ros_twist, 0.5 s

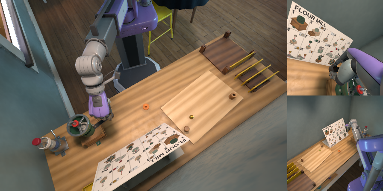R 752 -190 253, 0 0 -100, 99 -16 0, 2, tips 15 32 122, 16 65 123, 7 33 70, -8 28 64, -17 31 56. Base. Camera 980 -52 843, -42 4 -91, 25 97 -8

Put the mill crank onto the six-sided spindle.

twist: {linear: {x: -0.016, y: -0.224, z: 0.064}, angular: {x: 0.00, y: 0.00, z: -0.07}}
gripper: {position: 0.000}
thumb: {thumb_x: 0.000, thumb_y: 0.000, thumb_z: 0.000}
index: {index_x: 0.000, index_y: 0.000, index_z: 0.000}
middle: {middle_x: 0.000, middle_y: 0.000, middle_z: 0.000}
ring: {ring_x: 0.000, ring_y: 0.000, ring_z: 0.000}
little: {little_x: 0.000, little_y: 0.000, little_z: 0.000}
cmd_vel: {linear: {x: 0.000, y: 0.000}, angular: {z: 0.000}}
